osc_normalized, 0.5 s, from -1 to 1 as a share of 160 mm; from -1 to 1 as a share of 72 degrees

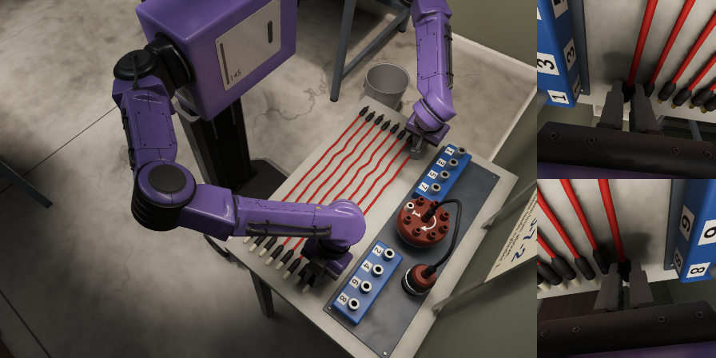R 545 -245 33, 1 -34 -94, 100 5 0, 14. L 520 256 33, -2 34 -94, -100 -6 0, 14. Base. Camera 645 -455 867, -37 34 -86, 73 69 -4

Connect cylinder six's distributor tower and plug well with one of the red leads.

[0.010, 0.114, 0.405, 0.575, 0.018, -0.039, 1.00, 0.085, -0.111, 0.404, -0.573, -0.043, 0.012, 1.00, 0.000, 0.000, 0.000]
